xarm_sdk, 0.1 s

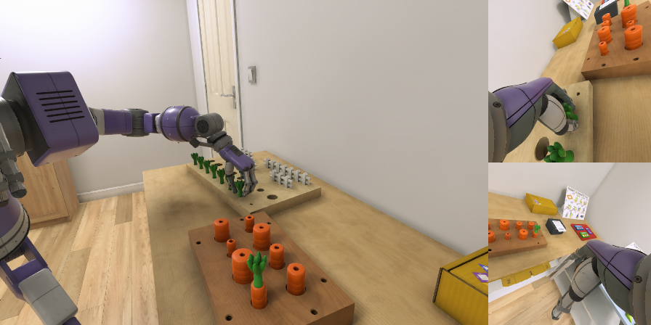R 355 16 282, 0 0 -100, 100 0 0, 96, tips 15 -12 123, 21 106 124, 4 106 125, -13 107 122. L 358 531 54, 0 0 -100, -100 -8 0, 21, tips 15 -28 124, 23 -64 125, 6 -65 125, -10 -40 67. Base. Camera 781 -59 391, -53 78 -32, 84 55 -5
right.set_servo_cartesian([354.9, 16.0, 282.4, 179.9, 0.0, 90.0])
right.set_gripper_position(850)
right.move_thumb(14.9, -12.0, 123.1)
right.move_index(21.1, 105.6, 124.2)
right.move_middle(3.9, 106.3, 125.3)
right.move_ring(-12.5, 106.7, 121.6)
left.set_servo_cartesian([358.5, 531.0, 54.2, 180.0, -0.2, -85.4])
left.set_gripper_position(188)
left.move_thumb(15.4, -28.3, 124.3)
left.move_index(23.5, -64.3, 125.4)
left.move_middle(6.5, -64.9, 125.2)
left.move_ring(-9.9, -40.1, 66.6)
base.move(0.0, 0.0, 0.0)

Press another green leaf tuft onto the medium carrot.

left.set_servo_cartesian([358.1, 531.4, 54.5, 180.0, -0.2, -85.4])
left.set_gripper_position(122)
left.move_thumb(15.4, -32.2, 124.3)
left.move_index(23.5, -59.3, 125.4)
left.move_middle(6.5, -60.0, 125.2)
left.move_ring(-9.9, -40.1, 66.7)
base.move(-0.1, -0.2, 0.0)
